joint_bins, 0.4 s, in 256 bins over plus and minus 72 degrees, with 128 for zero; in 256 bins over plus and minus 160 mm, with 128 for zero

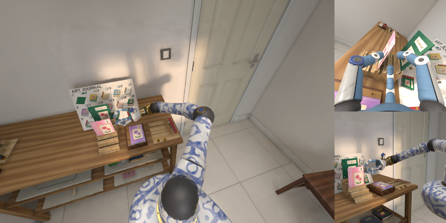R joints -112 -84 -112 88 14 48 -20, 617 -22 996, 41 89 -18, 91 -42 -1, 34, tips 0 -25 146, 22 13 146, -21 13 147. Torso joints 573. Base. Camera 3 98 1601, 55 -46 -70, -65 -76 0

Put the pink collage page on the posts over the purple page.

125 128 125 125 133 133 121 61 128 128 128 128 128 128 128 128 128 128 128 128 128
